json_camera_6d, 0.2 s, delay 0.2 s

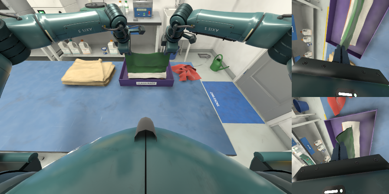R 113 -251 544, -4 10 99, 1 99 -10, 3. L -92 -248 542, 6 10 99, 0 99 -10, 3. Base. Head 0 52. Camera 468, 0 -62 -78
{"right": {"position": [0.113, -0.251, 0.544], "rotation": [0.999, -0.004, 0.045, 0.008, 0.995, -0.103], "gripper": 0.003}, "left": {"position": [-0.092, -0.248, 0.542], "rotation": [0.998, -0.004, -0.058, -0.002, 0.995, -0.101], "gripper": 0.003}, "base": [0.000, 0.000, 0.000], "head": [-0.001, 0.900]}

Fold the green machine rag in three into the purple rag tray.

{"right": {"position": [0.113, -0.239, 0.577], "rotation": [0.999, -0.009, 0.047, 0.011, 0.999, -0.051], "gripper": 0.004}, "left": {"position": [-0.092, -0.237, 0.575], "rotation": [0.998, -0.001, -0.058, -0.002, 0.999, -0.049], "gripper": 0.004}, "base": [0.000, 0.000, 0.000], "head": [-0.004, 0.899]}
